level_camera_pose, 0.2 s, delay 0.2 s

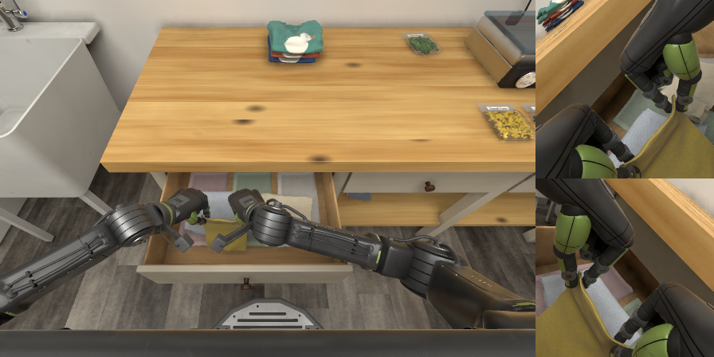R -75 621 285, -11 99 7, -47 -12 88, 0, tips 15 36 125, 16 52 126, 7 45 62, -10 43 56, -22 42 51. L -169 618 286, 13 99 7, -46 13 -88, 0, tips 16 -37 125, 17 -53 126, 6 -45 63, -10 -43 56, -22 -42 51. Base. Head 0 56. Camera 1327, 0 83 55, 100 0 0
R481655321489599507453488588000t500500500i500500500m500500500r500500500l500500500 L458655321513599507454513412000t500500500i500500500m500500500r500500500l500500500 B500500500 E500500

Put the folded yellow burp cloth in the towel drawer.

R481657326488599509453487587000t502520492i504481491m500500501 L457656325512599509454514412000t501478492i503522491
